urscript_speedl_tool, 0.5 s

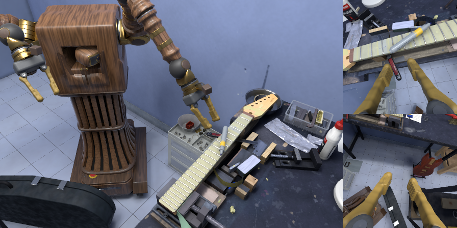R -394 520 678, 50 71 -51, -71 0 -70, 36. L 139 626 667, 52 74 -43, -63 -1 -78, 34. Camera 731, 0 67 75, 100 -1 0

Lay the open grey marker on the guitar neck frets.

speedl(in_tool([0.000, 0.000, 0.000, 0.00, 0.00, 0.00]), a=5) # right
rq_move(162) # right
speedl(in_tool([-0.050, -0.020, 0.043, 0.31, -0.16, -0.36]), a=5) # left
rq_move(168) # left
